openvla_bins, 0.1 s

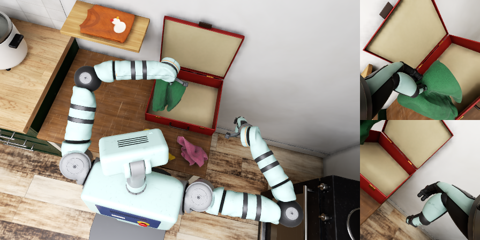R 258 41 1101, -12 38 91, 23 -89 40, 52, tips 13 7 105, 18 72 105, 3 72 105. L -39 -171 1082, -16 52 84, -21 81 -54, 2, tips 13 -34 103, 19 -48 106, 4 -49 105. Base. Camera 2036, 12 -38 -92

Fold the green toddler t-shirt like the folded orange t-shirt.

128 128 128 128 128 128 167 128 128 128 128 128 128 128 128 128 128 128 130 121 126 128 0 128 128 128 128 128 128 128 128 128 128 128 128
